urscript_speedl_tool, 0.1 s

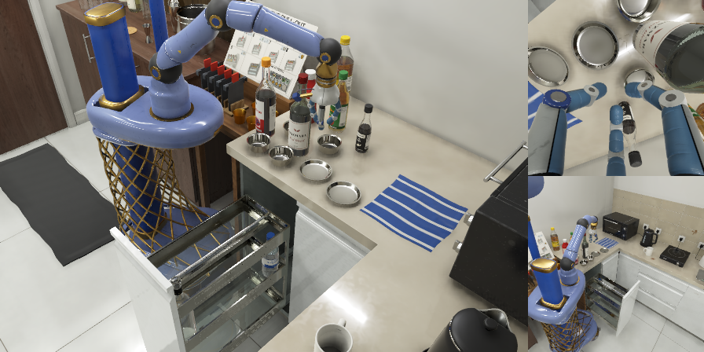R 191 820 1240, 3 99 10, 26 -11 96, 27, tips 0 -22 146, 19 11 146, -19 11 146. Base. Camera 1480, 0 65 76, 100 -1 0

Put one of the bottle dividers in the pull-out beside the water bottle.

speedl(in_tool([-0.122, 0.163, -0.123, 0.06, 0.01, -0.05]), a=5)
rq_move(206)
set_thumb([0.000, 0.000, 0.000])
set_index([0.000, 0.000, 0.000])
set_middle([0.000, 0.000, 0.000])
set_base([0.000, 0.000, 0.00])
